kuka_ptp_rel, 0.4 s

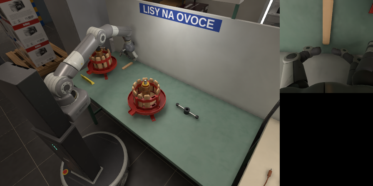R joints 5 68 7 49 -28 71 -89, 822 -30 51, 7 -3 -100, 32 95 0, 29, tips 0 -28 158, 30 125 157, 0 25 160, -30 125 157. Torso joints 725. Base. Camera -355 -732 926, 62 34 -70, 42 -91 -7

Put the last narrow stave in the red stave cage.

PTP_REL {A1 -0.07, A2 0.81, A3 0.01, A4 -0.15, A5 0.13, A6 -0.80, A7 0.41}
GRIP(29.1)
